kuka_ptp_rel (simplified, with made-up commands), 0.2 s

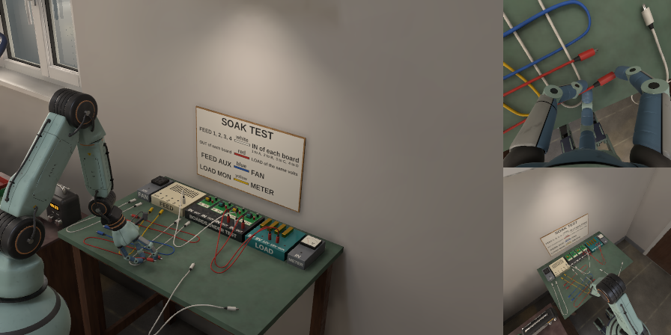R joints -3 26 140 61 -24 76, 361 -64 26, 30 -33 -89, -71 -70 2, 32, tips 0 -8 146, 47 28 147, -8 5 147. Torso joints 262. Base. Camera -660 -1202 1131, 74 50 -45, 58 -82 3

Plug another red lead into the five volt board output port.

PTP_REL {A1 -5.09, A2 2.56, A3 -1.11, A4 9.62, A5 -8.12, A6 -5.08}
GRIP(28.1)
